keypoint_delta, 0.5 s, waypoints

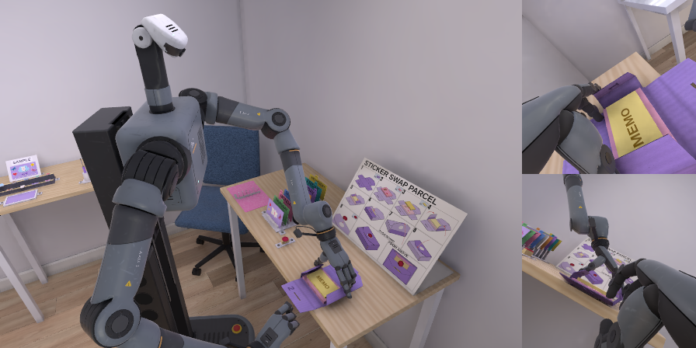R 39 849 589, 50 62 61, 53 -77 36, 17, tips 17 23 108, 26 70 109, 6 44 75, -13 40 66. L 192 833 729, -4 100 -2, -55 -1 84, 96, tips 17 27 116, 33 -137 103, 6 -98 126, -17 -99 121. Base. Camera 852, -2 50 86, 100 5 0

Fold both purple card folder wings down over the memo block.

R501500500497504498502497501t500500500i500500500m500500500r500500500 L501504500497498502497501502t499506496i500503503m500494495r500500500 B500500500
